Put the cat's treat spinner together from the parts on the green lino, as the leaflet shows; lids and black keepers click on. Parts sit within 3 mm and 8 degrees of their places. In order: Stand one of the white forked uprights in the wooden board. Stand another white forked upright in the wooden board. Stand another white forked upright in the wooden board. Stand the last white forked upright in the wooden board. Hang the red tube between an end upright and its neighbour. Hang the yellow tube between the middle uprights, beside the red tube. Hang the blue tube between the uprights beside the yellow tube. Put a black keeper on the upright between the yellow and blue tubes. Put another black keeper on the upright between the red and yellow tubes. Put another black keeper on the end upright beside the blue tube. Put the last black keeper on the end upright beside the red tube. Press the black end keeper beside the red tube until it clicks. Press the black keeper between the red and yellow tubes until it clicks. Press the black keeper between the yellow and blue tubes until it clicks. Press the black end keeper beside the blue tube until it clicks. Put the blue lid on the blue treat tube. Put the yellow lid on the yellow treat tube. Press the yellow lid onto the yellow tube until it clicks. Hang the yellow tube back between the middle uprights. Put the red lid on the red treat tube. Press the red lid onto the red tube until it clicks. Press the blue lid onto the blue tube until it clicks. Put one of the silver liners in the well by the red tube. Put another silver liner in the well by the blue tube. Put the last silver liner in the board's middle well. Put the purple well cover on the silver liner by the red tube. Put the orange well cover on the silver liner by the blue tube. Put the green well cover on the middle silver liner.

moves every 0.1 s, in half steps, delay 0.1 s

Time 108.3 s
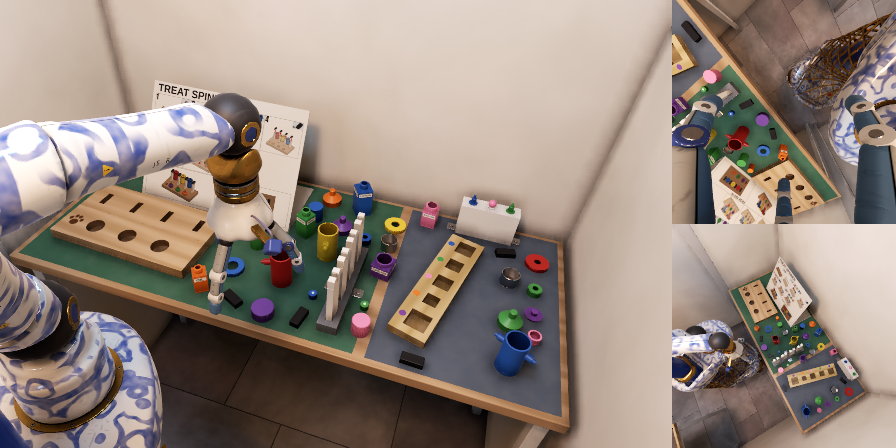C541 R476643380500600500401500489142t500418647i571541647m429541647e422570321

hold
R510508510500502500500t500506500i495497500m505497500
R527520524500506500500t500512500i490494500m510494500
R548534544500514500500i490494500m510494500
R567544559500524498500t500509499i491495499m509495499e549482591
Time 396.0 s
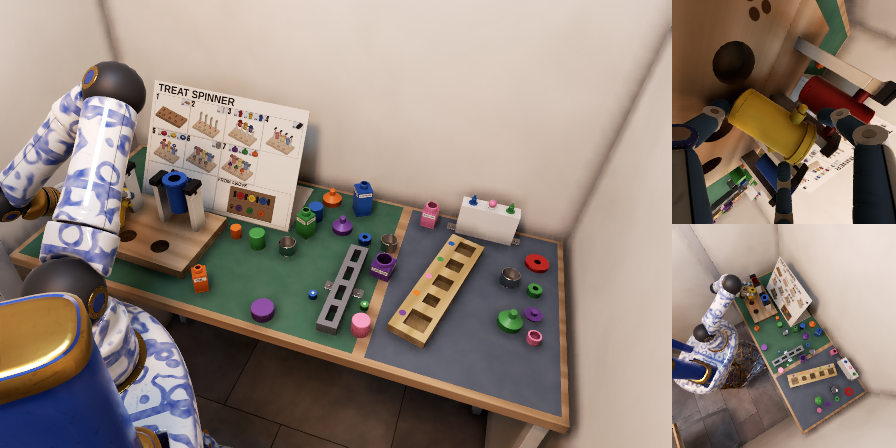C541 R384688474541555573523416550102t500427646i545526648m455526648e418600438

Rt500500501
Rm500500499
Rt500501500
Rt500499500
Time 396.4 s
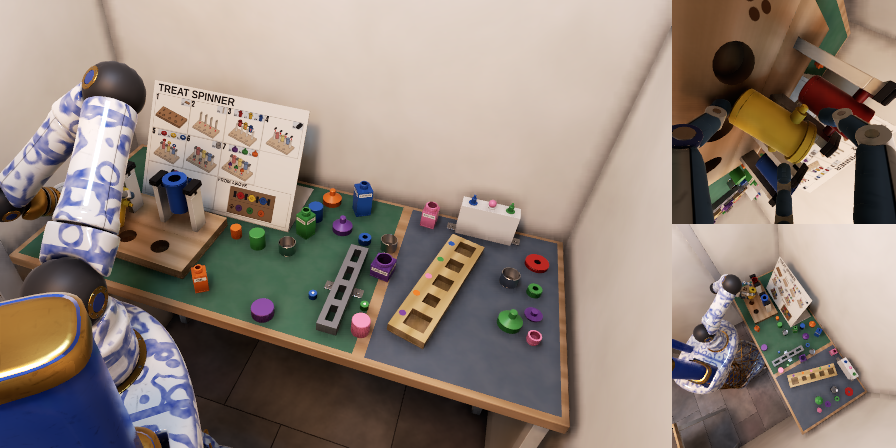C541 R384688474541555573523416550102t500427647i545526647m455526647e418600438

hold
Rt500501500
R500502500t500500499
hold
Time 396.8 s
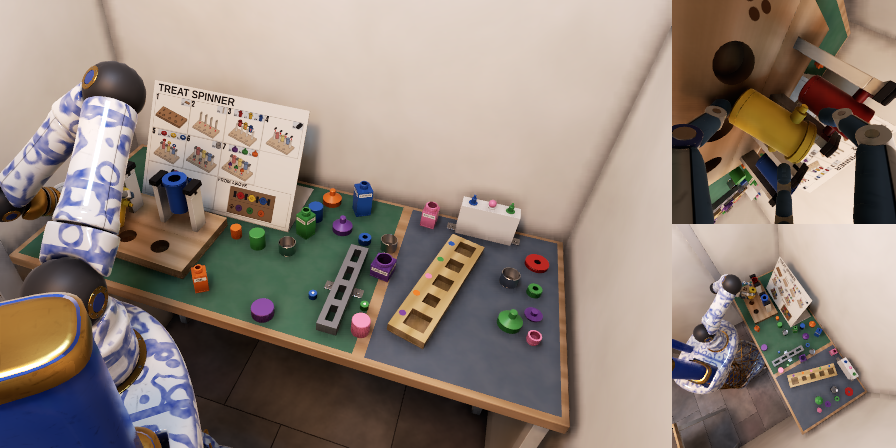C541 R384688474541555573523416550102t500428647i545526647m455526647e418600438

R500502498
Rt500497500
R497500496t500499501
R497500494t500500501
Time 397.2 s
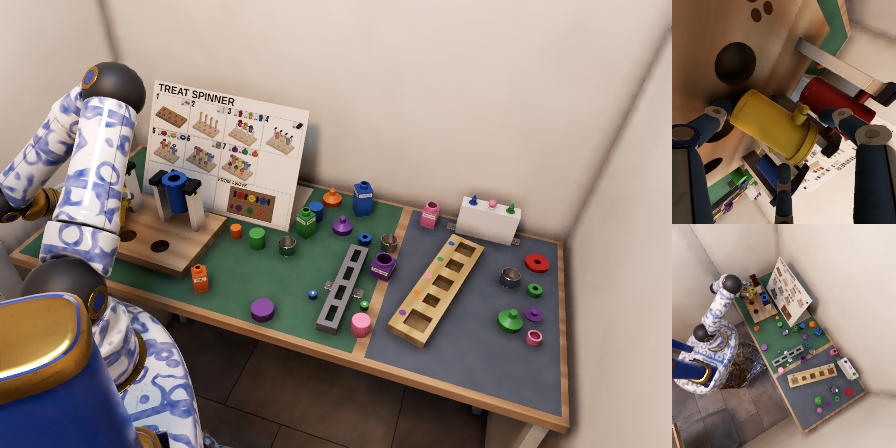C541 R384689474541555573523416550101t500429647i545526647m455526647e418600438

Rt500498501
Rt500495499
Rt500492498
Rt500489496
Rt500488496
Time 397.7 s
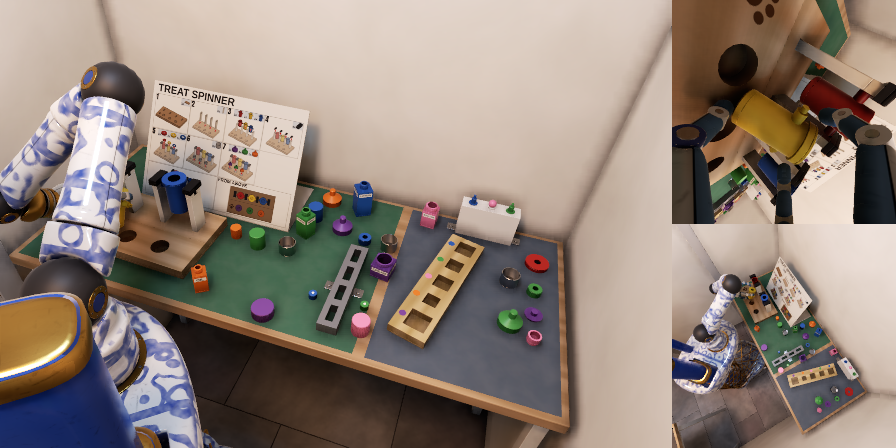C541 R383688473541555573523416550101t500429648i545526647m455526647e418600438

Rt500489496
Rt500488496
Rt500489496
Rt500489496
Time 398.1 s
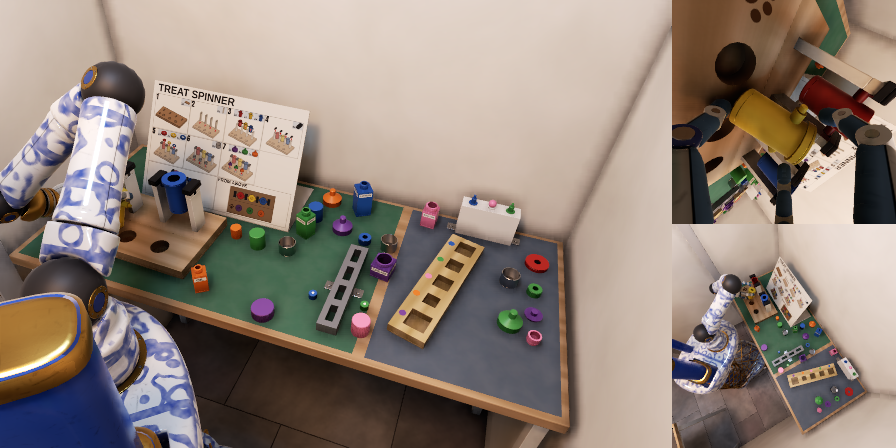C541 R383688474541555573523416550102t500427647i545526647m455526647e418600438

hold
hold
Rt500492498
Rt500494499
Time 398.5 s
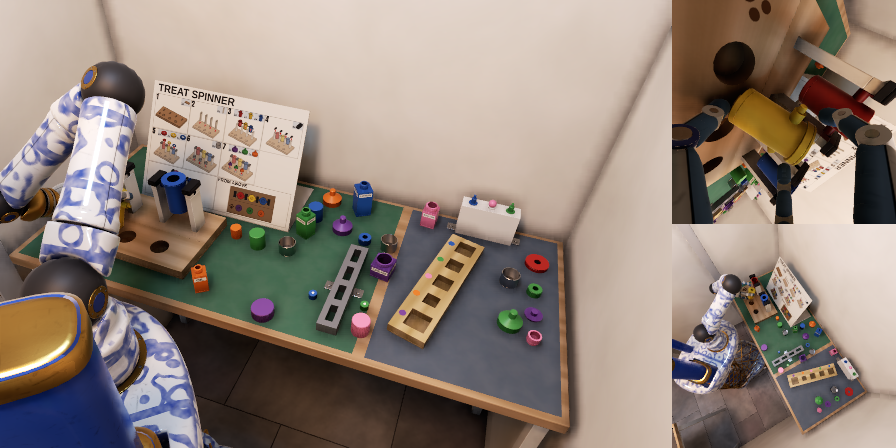C541 R383688474541555573523416550103t500426646i545526647m455526647e418600438

R500502498t500496500
R498502498t500497500
R497500494t500497500
R497500492
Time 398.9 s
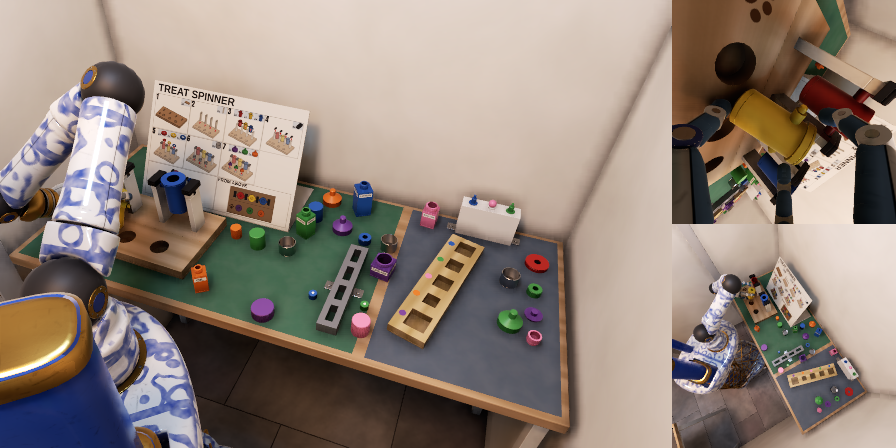C541 R383688473541555573523417550102t500427647i545526647m455526647e417600438

R494500491t500495499
R494502491
R494502491t500494498
R495502493t500494497
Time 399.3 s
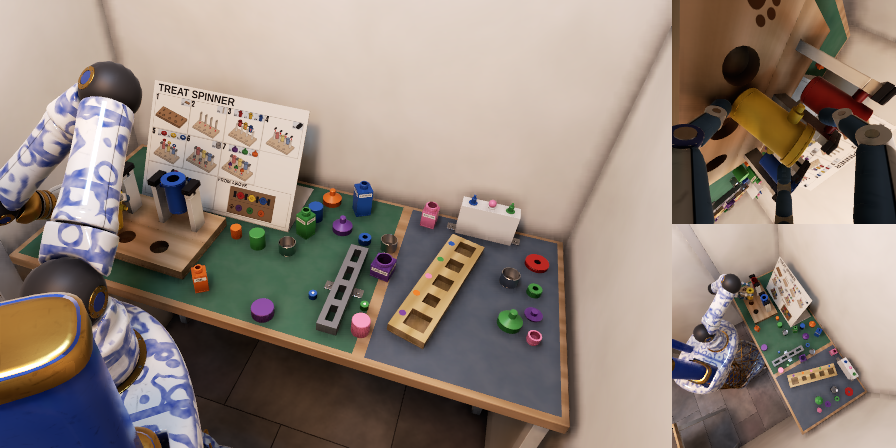C541 R382688471541555573523416550102t500427647i545526647m455526647e416600439

R497500494t500493496
Rt500492496
hold
R500502500t500496500
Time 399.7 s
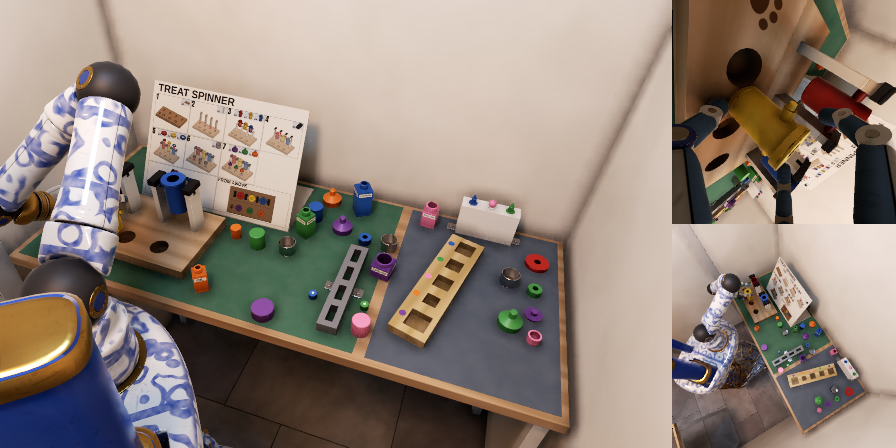C541 R382688470541555573523416550103t500425645i545526647m455526647e416600439

Rt500501502
Rt500506504
Rt500508503
R502496500
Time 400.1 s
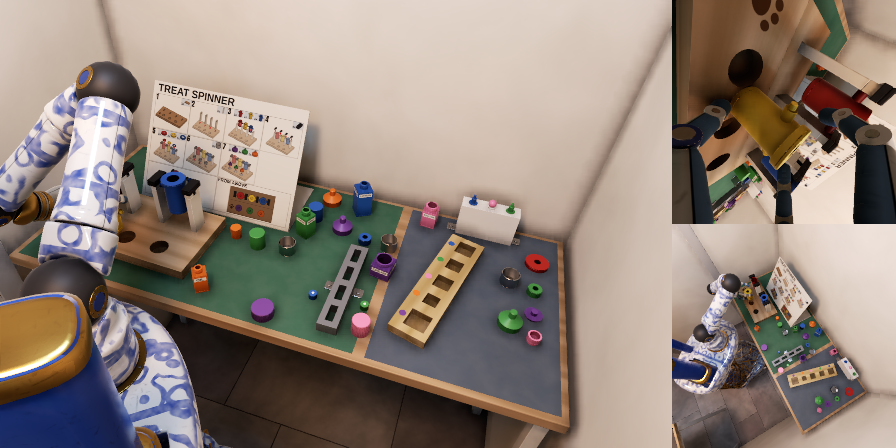C541 R381688470541555573523417550100t500430648i545526647m455526647e416601439

R499490496t500503500
R497484492t500500499
R494480489t500498498
R494478487
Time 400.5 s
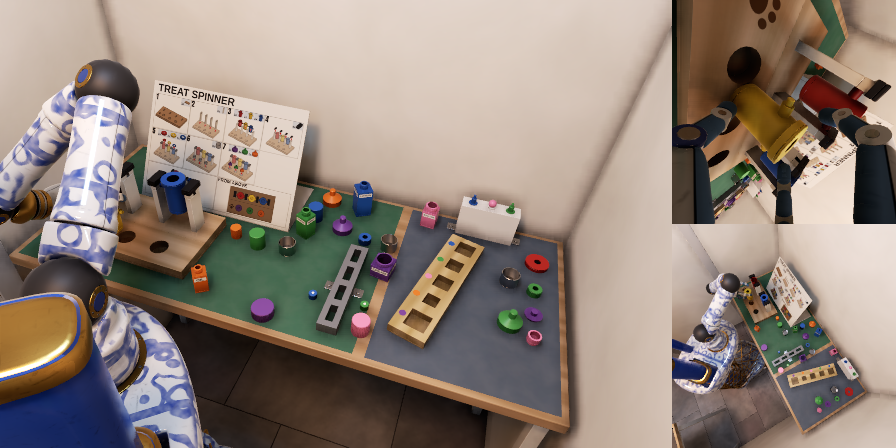C541 R381685469541555573523416550098t500433648i545526647m455526647e416599437

R494480489496500503500
R496480490489498508500
R498480490480494514500
R501482492473492517500
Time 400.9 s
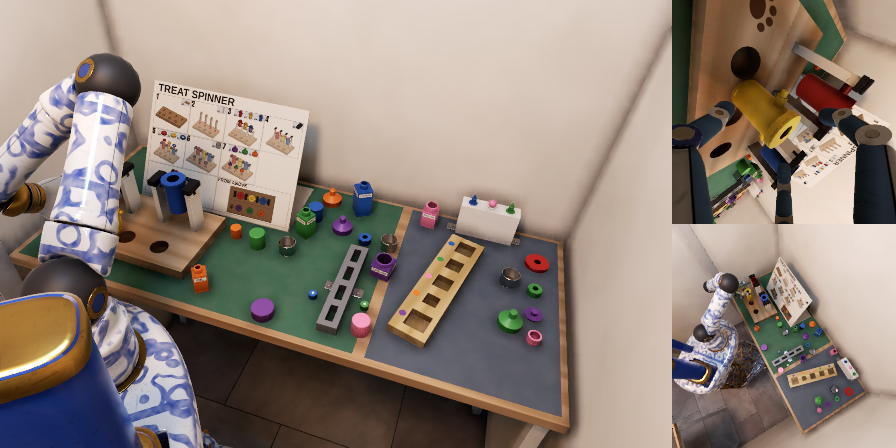C541 R380681467537562569526422556099t500431647i545526647m455526647e421594434

R501484494469492520500
R502486498469492518500
R502486502468492516500
R505488505468492514500
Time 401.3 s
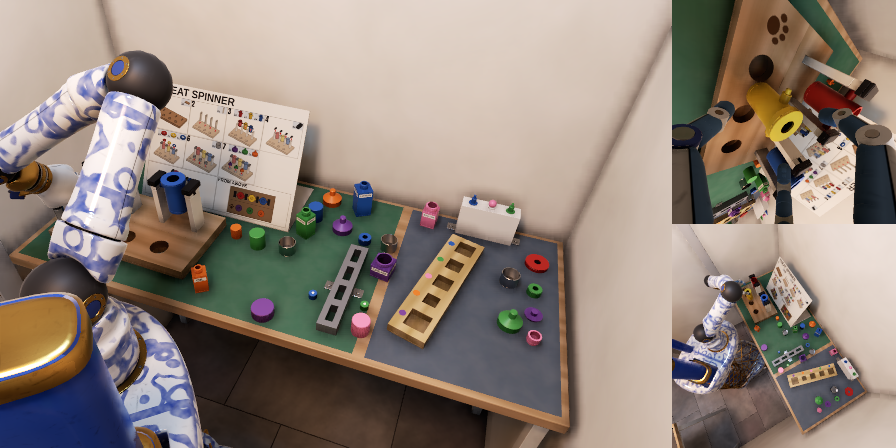C541 R380679465525580555531440573099t500431647i545526647m455526647e436592428

R506488509468492514500
R506490511468492514500
R504492511470492513500
R504494511471492511500
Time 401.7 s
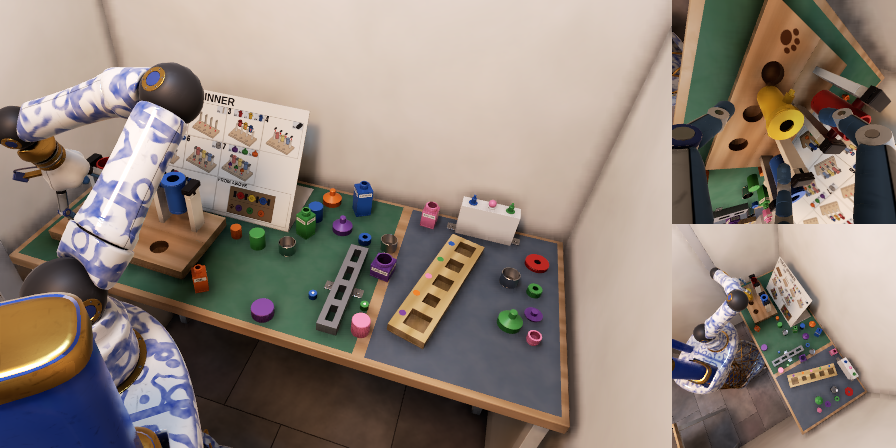C541 R381677467513592536532461587099t500431647i545526647m455526647e448596426

R506496511471494509500
R506498509473494509500
R503500508475494508500
R503502508477496508500
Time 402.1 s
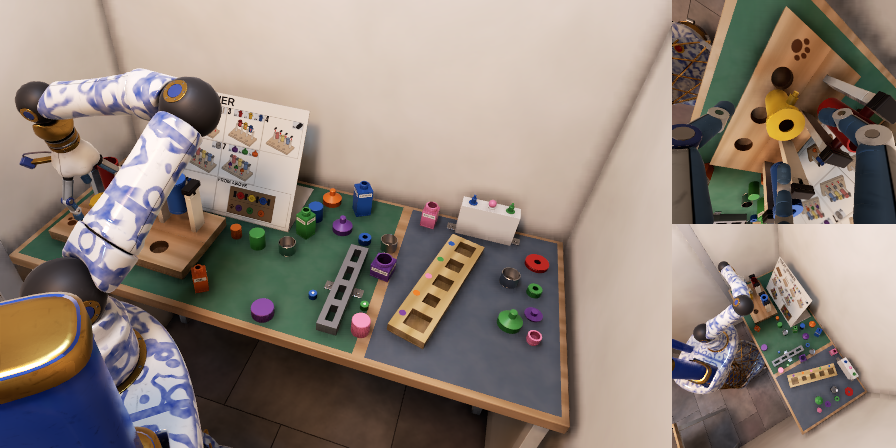C541 R381677468506598520530479593099t500431647i545526647m455526647e451600427

R501504508477496506500
R503506508479496506500
R503506506481496505500
R503504504487498504500
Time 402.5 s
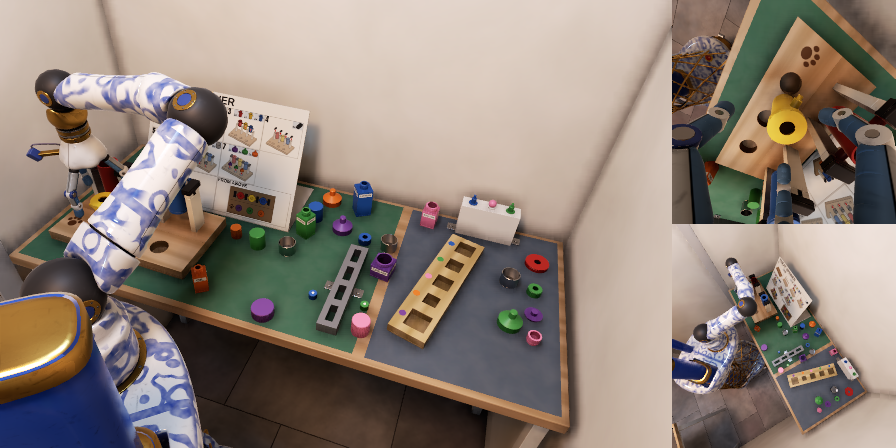C541 R382678469501600503527497596099t500431647i545526647m455526647e453607431

Re501514508
hold
hold
Rt500508500i494497499m508496500
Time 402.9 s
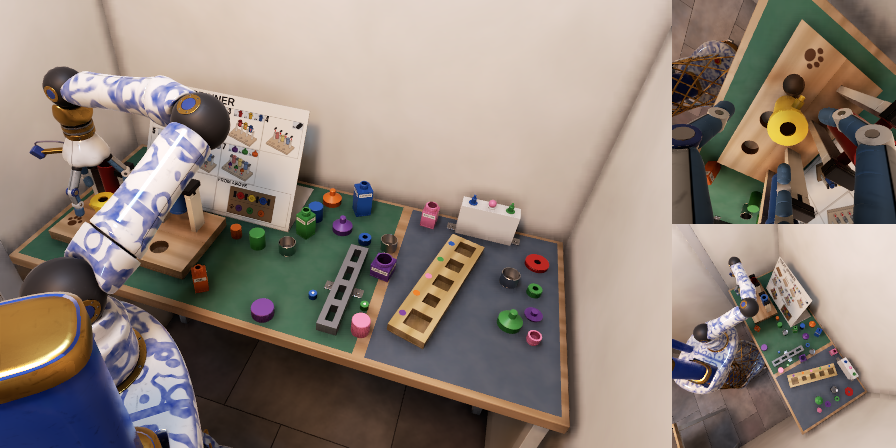C541 R382678469500600500527500596099t500431647i545526647m455526647e453609432

Rt500535500i483490500m516491501
Rt500534501i484491501
Rt500529501i485492501m515491501
Rt500522499i485491499m515491499
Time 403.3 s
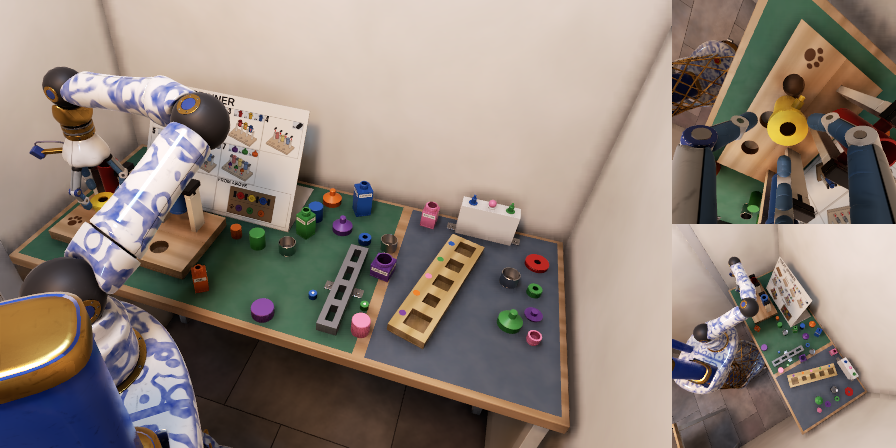C541 R382678469500600500527500596054t500465648i530517648m470518648e453609432

Ri488493499m512493499
hold
Rt500503499
hold
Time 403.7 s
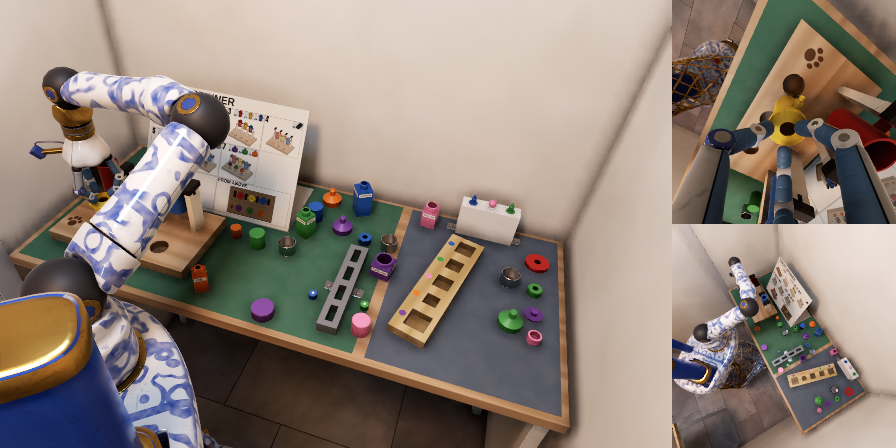C541 R382678469500600500527500596026t500479646i518510647m482511647e453609432

hold
R501502504
R501506508
R501508508
R500508502
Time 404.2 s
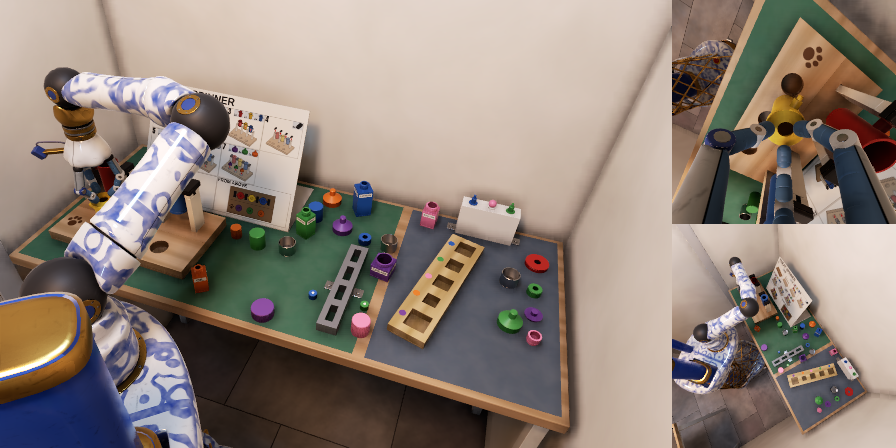C541 R382679471500600500527500596026t500479646i518510647m482511647e453610432

R500506500
R500506500
R500510500
R500516500
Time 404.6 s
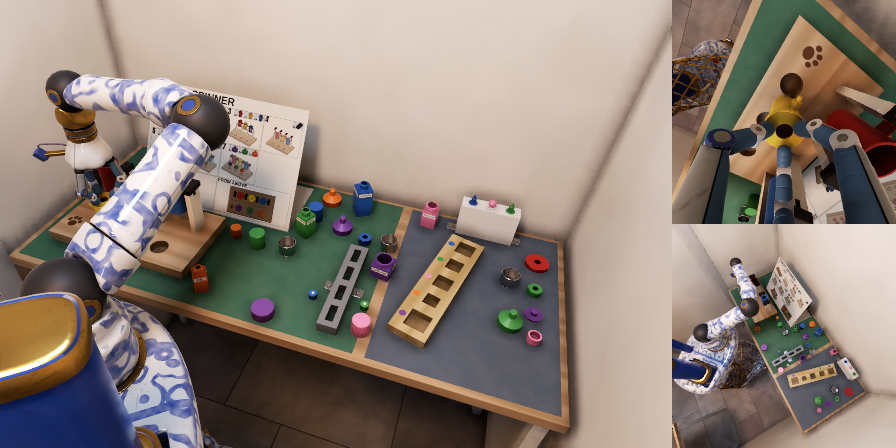C541 R382681471500600500527500596026t500479646i518510647m482511647e453610433

R500520500
R500526500500502498500
R500528500t500500501
R500530500t500499502i500501501m501499502
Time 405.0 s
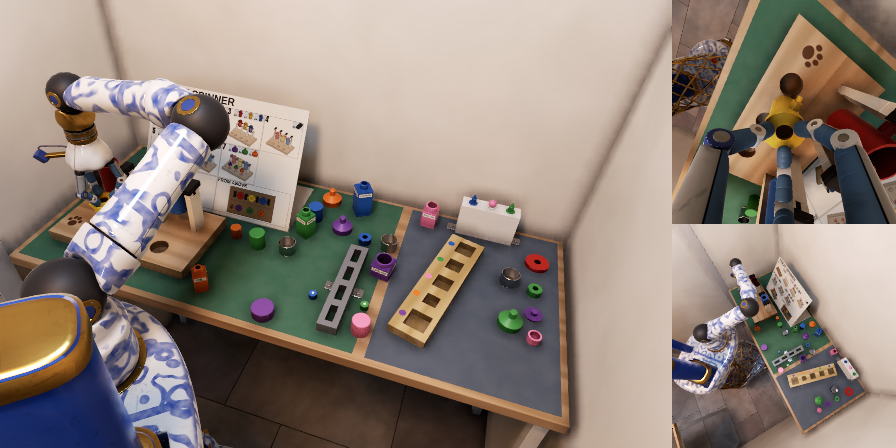C541 R382681470500600501528499596026t500480646i518511646m482511646e453610433

Rt500499503i499500502
Rt500498504m501497503
hold
hold
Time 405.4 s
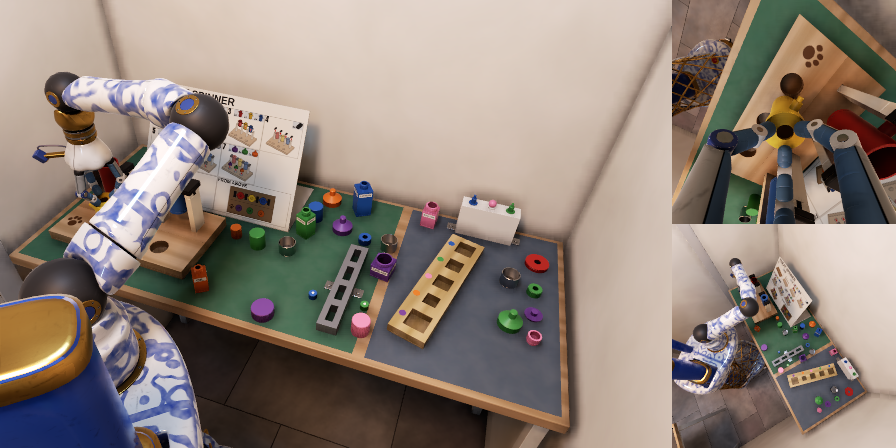C541 R382681470500600500528499596025t500481647i518511647m482512647e453610433

R500522502
R500514502
R500506502t500498498i500499498m499499498
R500500500t500497496m499499496
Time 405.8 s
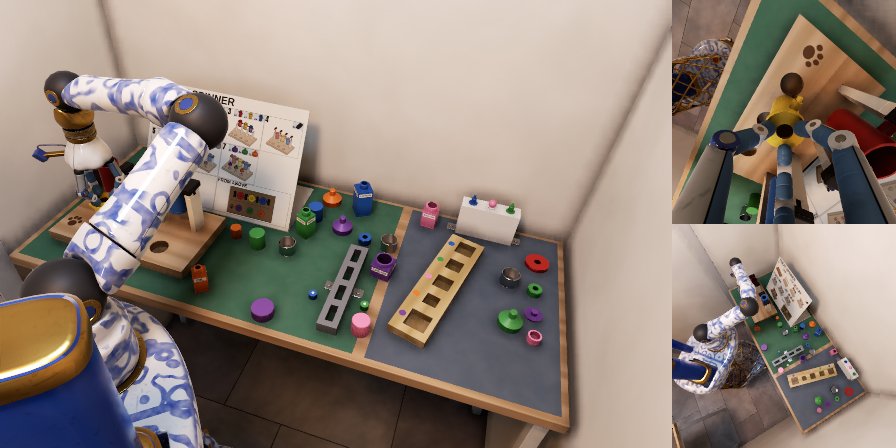C541 R382681470501600500528500596025t500480648i518511648m483511648e452610433

R500494500t500496494i501500499m496500497e506504499
R500486500t500498497m498500498
R502490500t500500501m500501501
R500494500t500502503
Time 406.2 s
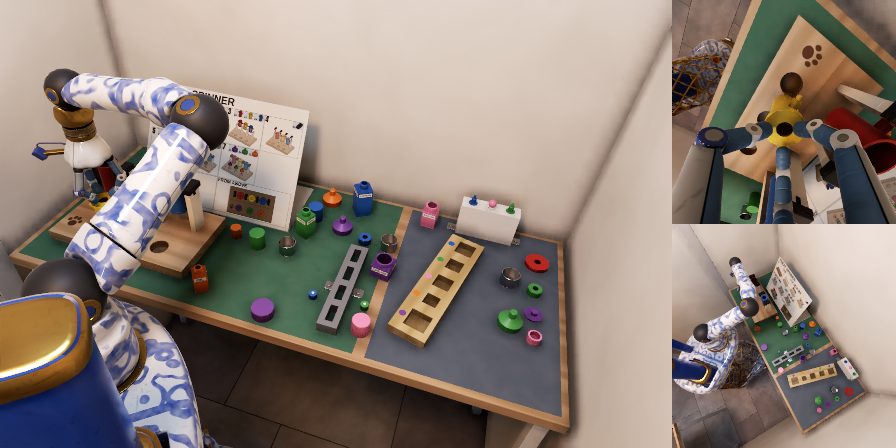C541 R382679471501600500528500596028t500477643i518510646m480510645e453610433

hold
Rm501500501
Rt500487501i510506500m489506501
Rt500478500i514508500m485509500
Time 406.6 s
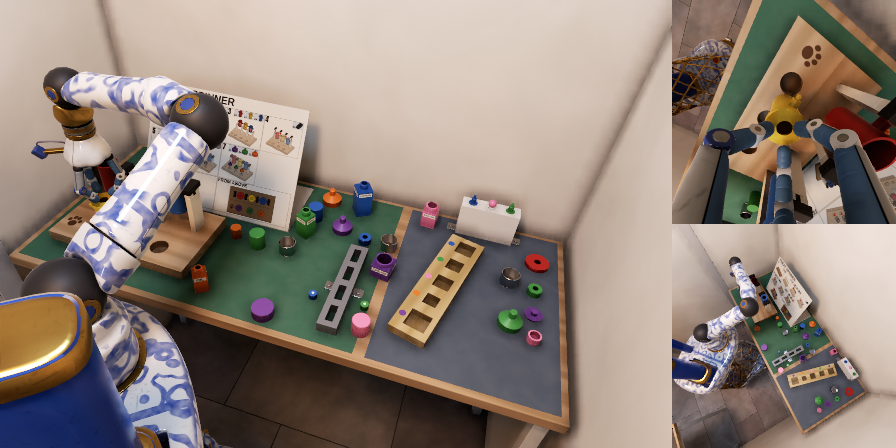C541 R382679471501600500528500596030t500477646i519511647m480511647e453610432

Rt500480500i515509500m485508500
Ri513508500m488507500
Ri508505500
hold
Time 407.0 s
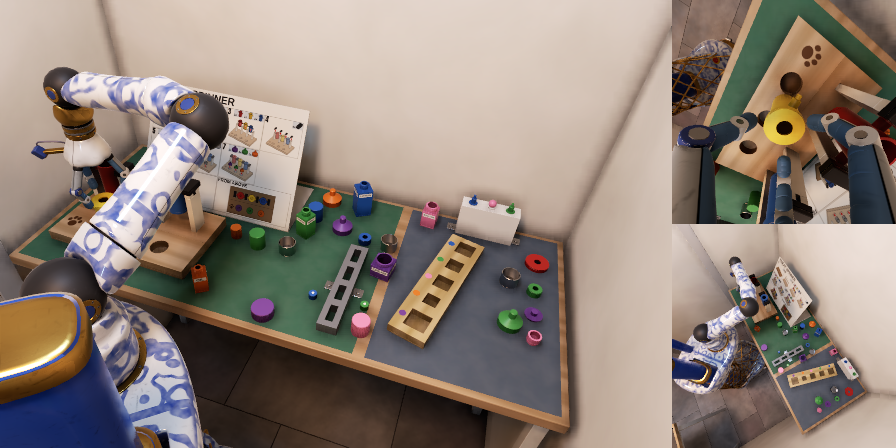C541 R382679471501600500528500596065t500457646i534520647m466520647e453610432

hold
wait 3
R500508500
R500516500
R498518500500502500500
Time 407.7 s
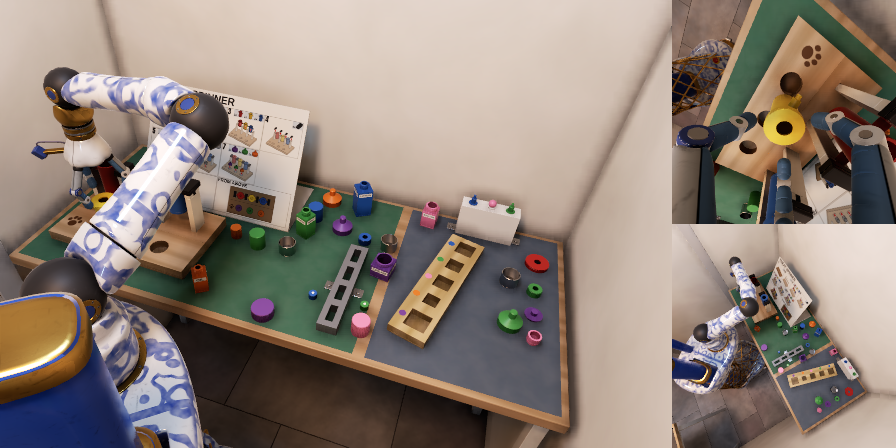C541 R382680471500600500528500596070t500457646i537522647m463521647e453610433

R500514500
R500510500
R502508500
hold
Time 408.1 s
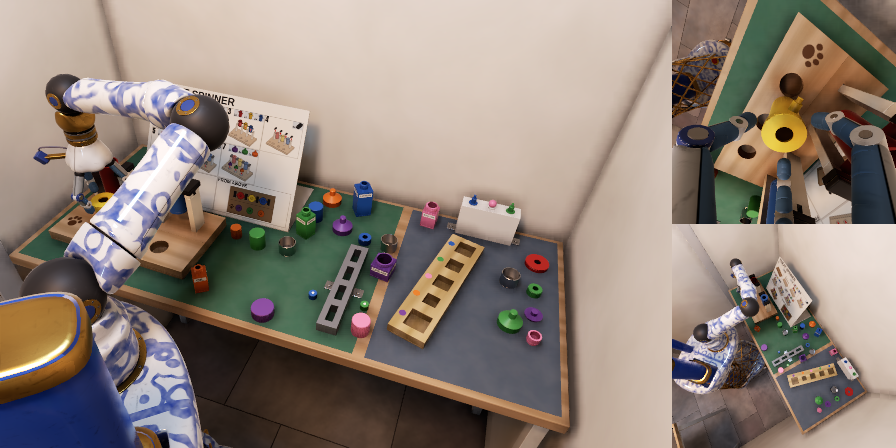C541 R382682471501600500529500596070t500457646i537522647m463521647e453611433

hold
hold
Rt500512501i493496501m508496501
hold
Rt500512501i493496501m508495501
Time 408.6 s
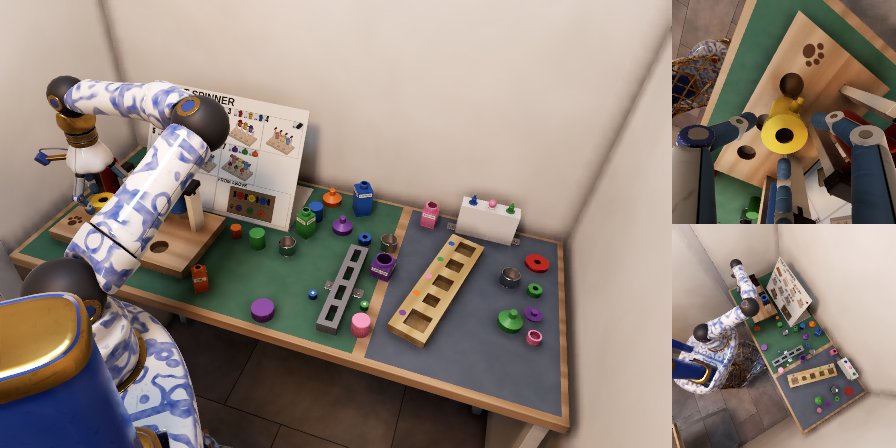C541 R382683471501600500529500596068t500459647i536521647m464521647e453611433

Rt500512499i492495500m509495500
Ri491495499m509494499
Rt500514497i491495499m510494498
Rt500516497i491494499
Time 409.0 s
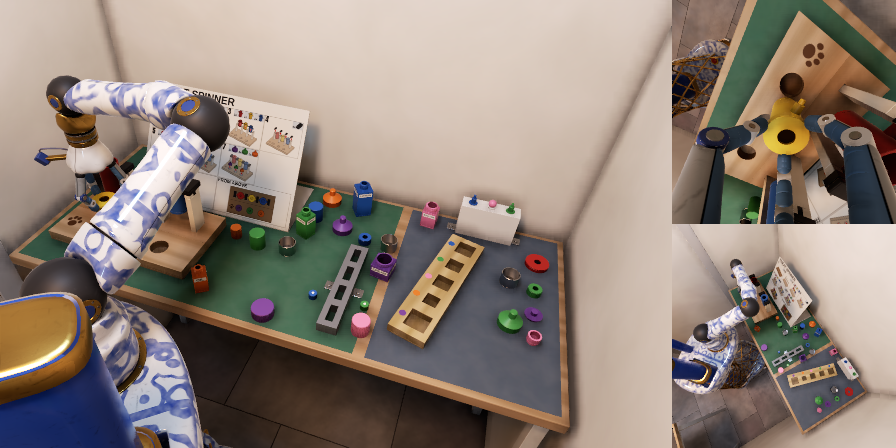C541 R382683470501600500529500596049t500471648i530518648m471517648e453611433

Rt500516496
Rt500518494i491493498m509493498
Rt500520492m509491498
Rt500521490i490491497
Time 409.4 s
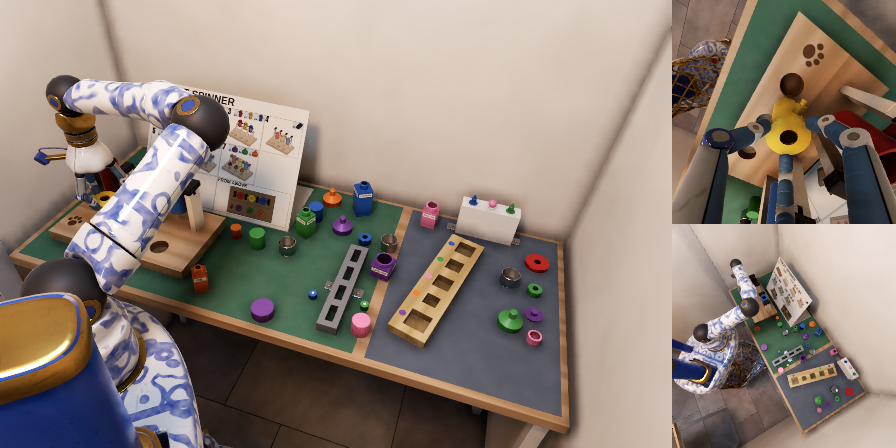C541 R382683470500600500529500596047t500475648i530519649m472520649e453611433

hold
hold
hold
Rt500499500i493492498m507492498
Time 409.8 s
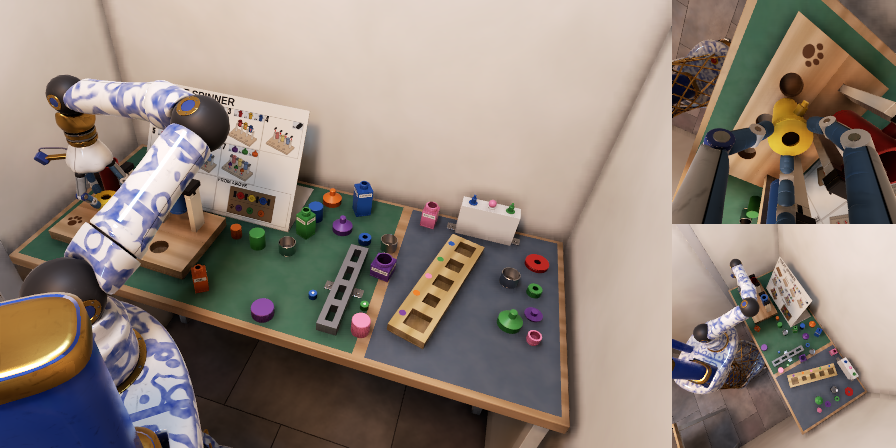C541 R382682470501600500529499596047t500478646i529521649m471521650e453611433

R500502502i498498500m502497500
Ri501500500m499500500
R500500502t500502499i501502500m499502500
R500500502t500501499i502502500m498502500
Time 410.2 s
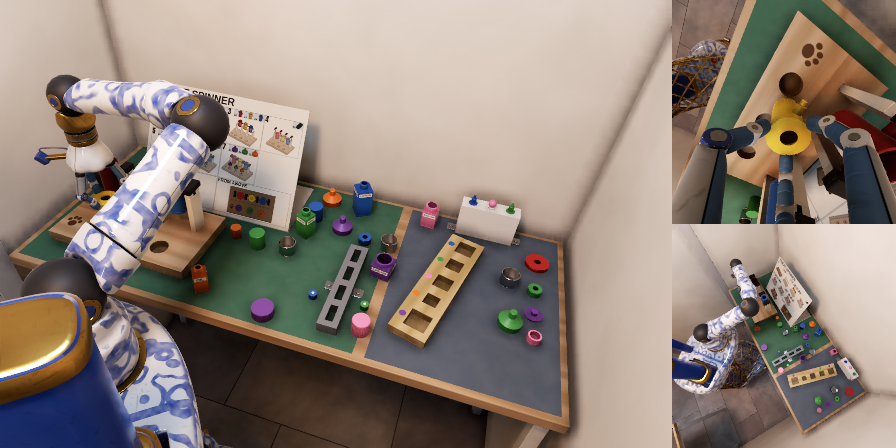C541 R382683471501600500529499596050t500474647i530521649m470520650e453611433

R501500504t500500499i502501500m497502500
Rt500498500i503502500m497502500
Rt500498500
Ri501500500m500500499
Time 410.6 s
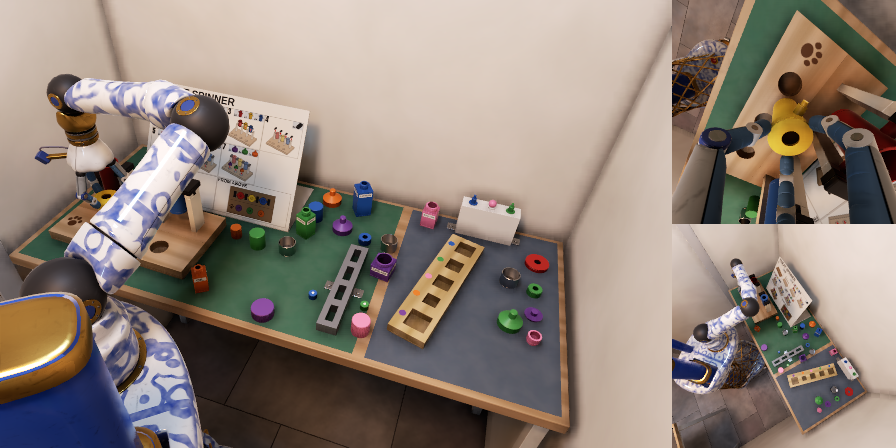C541 R382683471501600500529500596054t500474646i532523649m468523650e453611433

Ri499499500m501499500
Ri497498500
hold
hold
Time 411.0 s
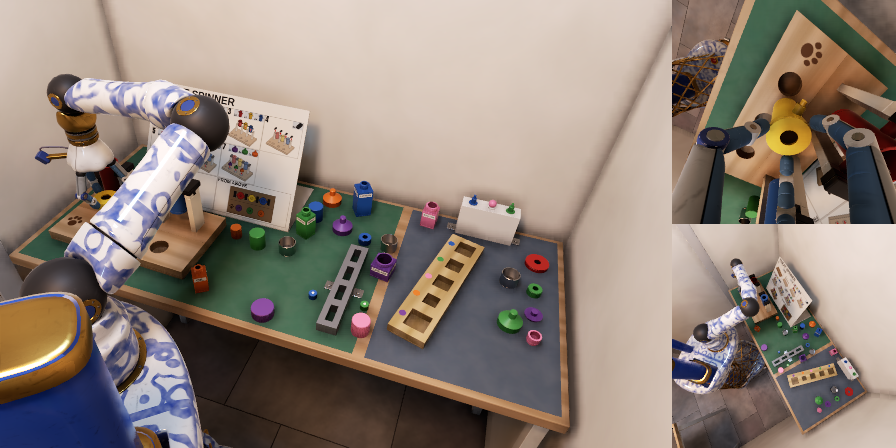C541 R382683471501600500529500596055t500473647i533523649m468523649e453611433

hold
Rt500493500i502500499m498500499
Rt500487500i505500498m495500498
Rt500487500m495499498
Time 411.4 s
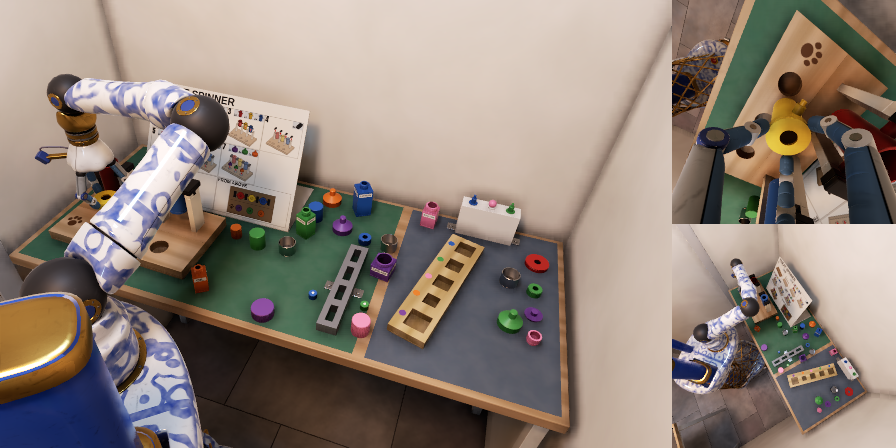C541 R382683471501600500529500596056t500470647i531522649m468522649e453611433

Rt500492500i504499498m497499498
Rm499499499
Ri500499499
hold
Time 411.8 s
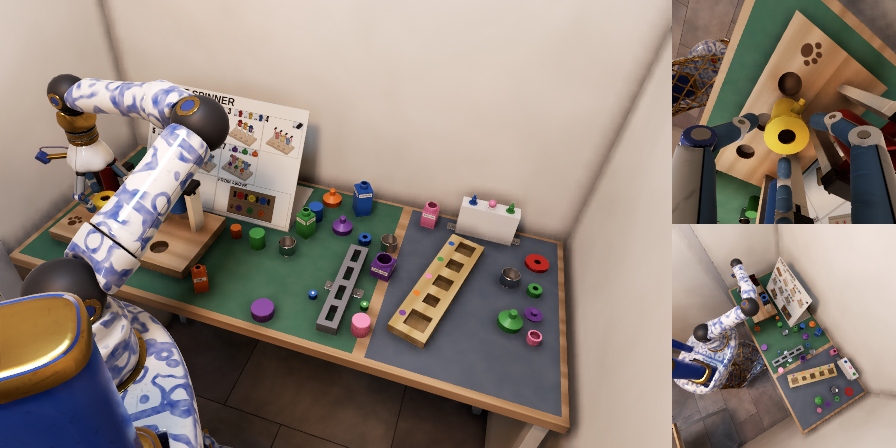C541 R382683471501600500529500596066t500459647i535521646m464521647e453611433

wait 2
R500500502
R502500502
R503500504500498500500
hold
R500502502
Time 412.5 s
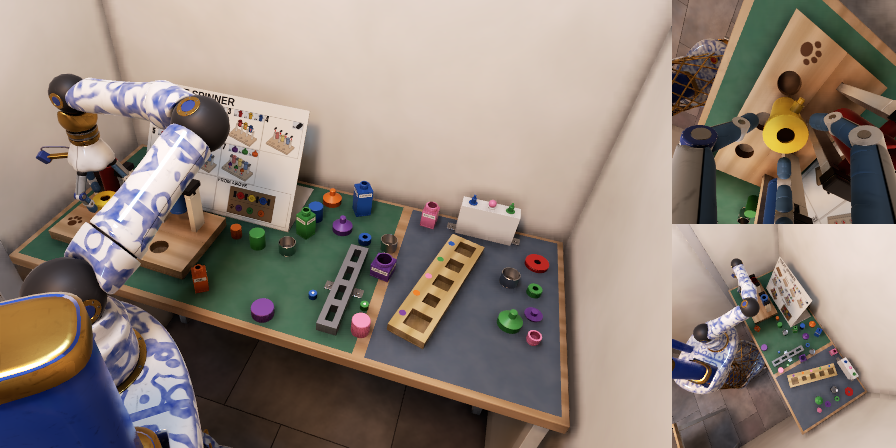C541 R383683472500600500528500596066t500459647i535521646m464521647e453611433

R500502502
hold
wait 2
R500502500
R500504502
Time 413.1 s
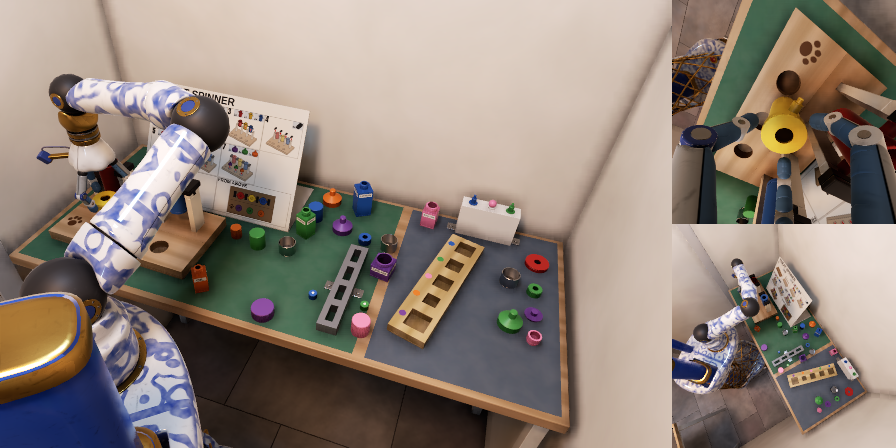C541 R383683472501600500528500596066t500459647i535521646m464521647e453611433

hold
R500500500
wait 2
Rt500503500i498499501m503498500
Rt500509500i493496501m508495500
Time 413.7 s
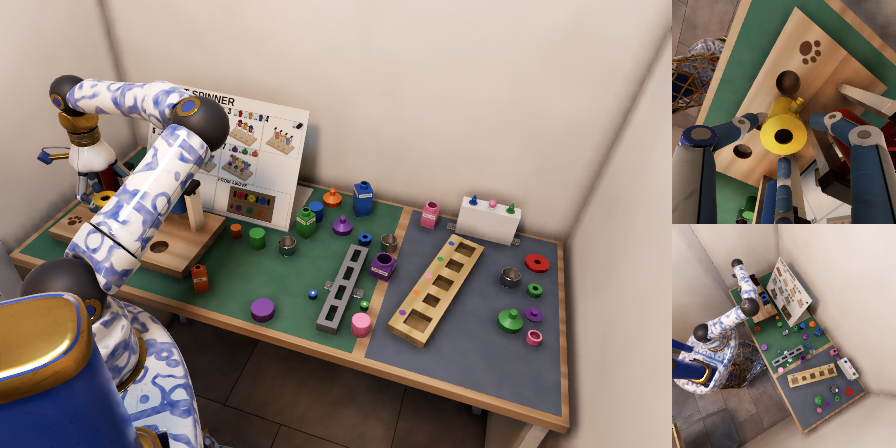C541 R383683472501600500528500596066t500459647i535521646m464521647e453611433

Rt500502500i498499500m502498499
Rt500505499i493496498m507496498
Rt500503500i497498500m503498500
Rt500505500i496497500m504498500
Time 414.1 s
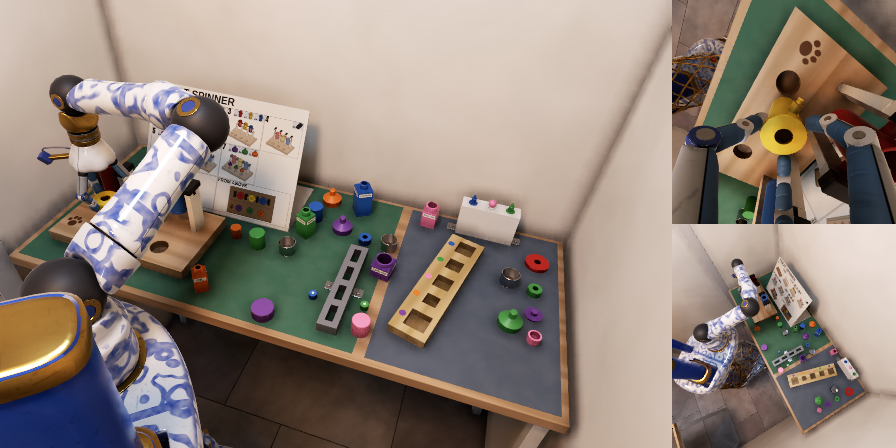C541 R383683472501600500528500596052t500466646i529517646m471517646e453611433

Rt500499500i501500500m503498500
Rt500502499i497498499
Rt500506498i492496497m507496498
Rt500509498i488494497m509495497
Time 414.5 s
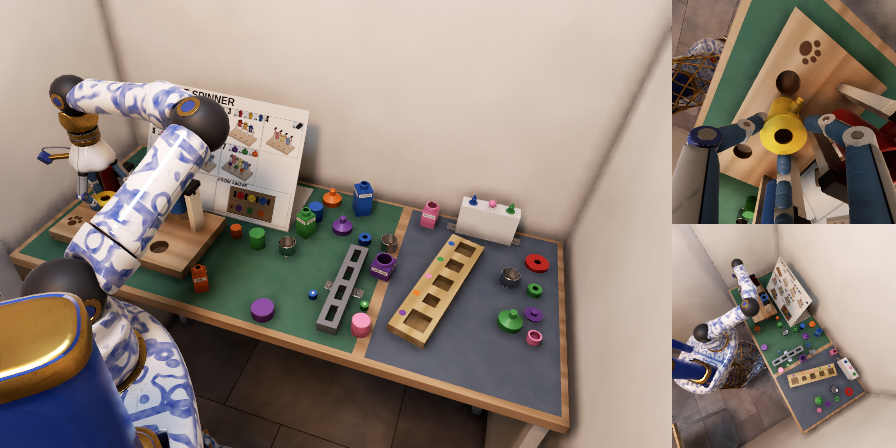C541 R383683472501600500528500596051t500466646i530517646m472516646e453611433

hold
Ri490495497m509495497
Rt500507498
hold
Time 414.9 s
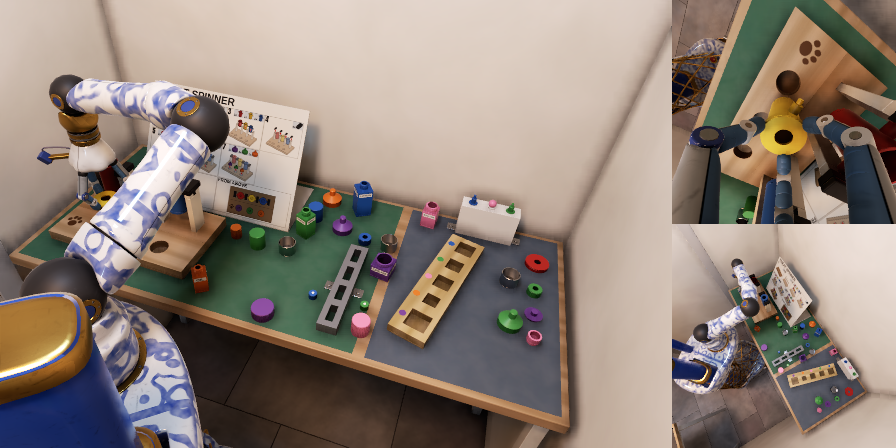C541 R383683472501600500528500596049t500468646i528516646m472516646e453611433

hold
R500494500
R500486498500498500500
R502482498502496500500
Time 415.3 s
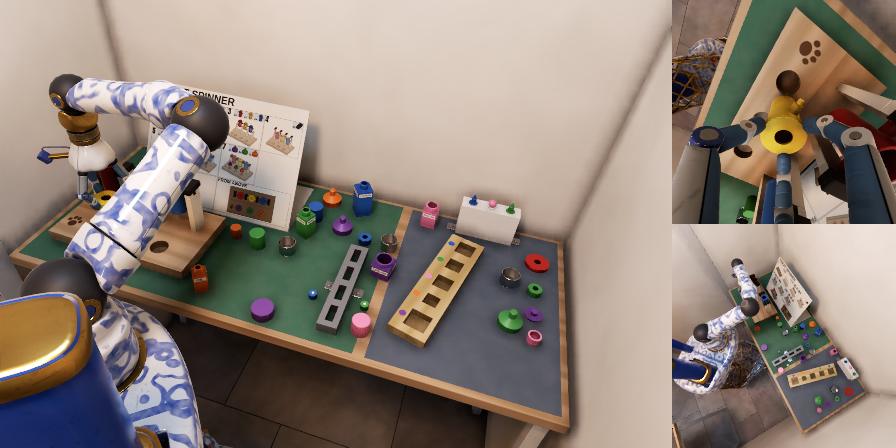C541 R383682472501600500527500596045t500469646i526516646m475514645e453611433

R505480495504494499500t500508498i492493497m507496498
R511478494506490497500
R517476491506488497500
R519478491506486497500
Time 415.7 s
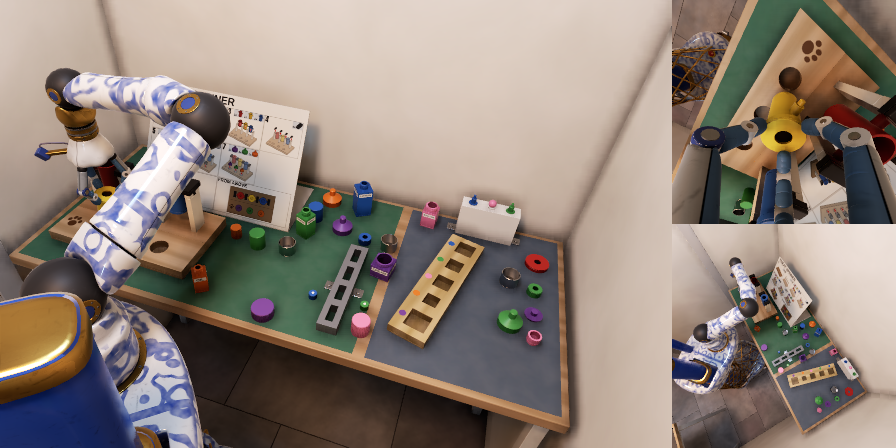C541 R385678471502600504521496598044t500470646i525516646m475514646e454608430

R521480492508486499500e521494482
R521484494510484498500e523498482
R522486496510484498500i493492497m508496497
R520486500510486498500
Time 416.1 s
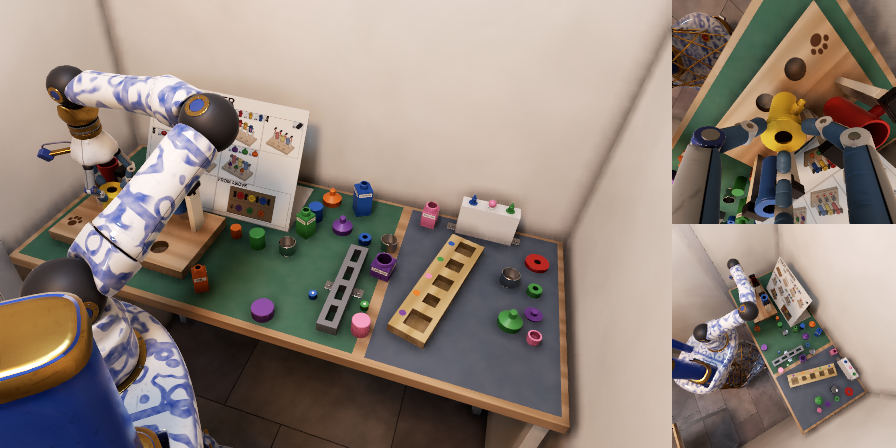C541 R389674470502599511510489599044t500470646i526516646m475514646e459607426

R521488504510486500500
R519492505510486500500
R517494507508490501500
R512496508506492501500
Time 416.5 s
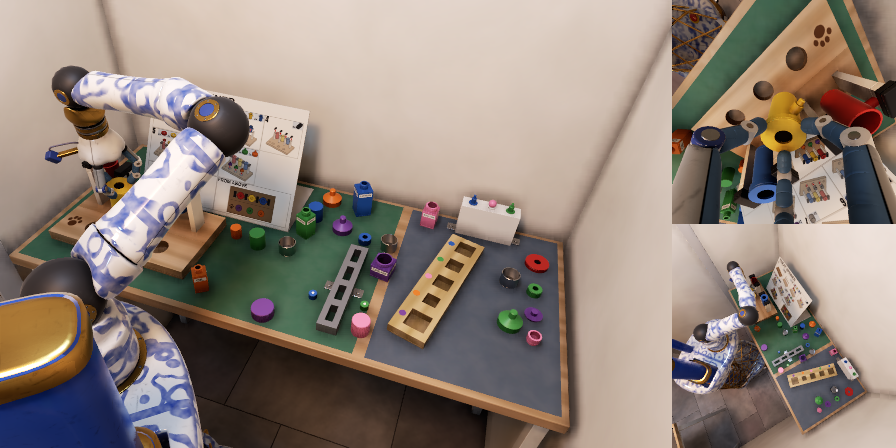C541 R393672471501598518501482598044t500469646i526515646m475515646e464606422

R508498509504492501500
R508498509
R506498509502496502500
R503498506
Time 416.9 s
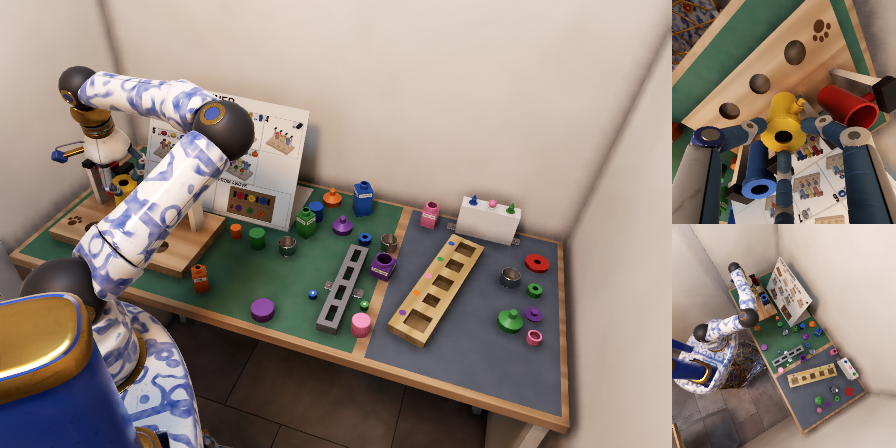C541 R395672473500598520497480598044t500469646i526515646m475515646e465607421

hold
hold
R500500500
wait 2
R496502501497500496500m507495498
R492506501495500495500
